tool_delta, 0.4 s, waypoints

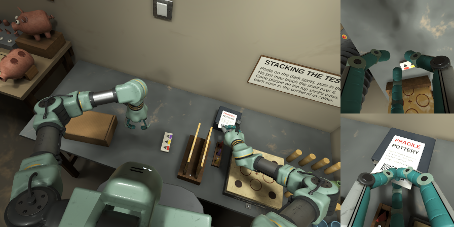R 341 948 540, -1 54 84, 87 42 -27, 0, tips 0 -8 146, 6 2 146, -9 5 148. L -92 866 501, 0 100 0, 5 0 100, 29, tips 0 23 147, 20 -11 147, -19 -11 146. Base. Camera 1034, 5 84 55, 100 -6 0

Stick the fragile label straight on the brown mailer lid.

R496502500500499501500t500511494i486493490m517490489 L500500500500500500501t500500500i500500500m500500500 B500500500
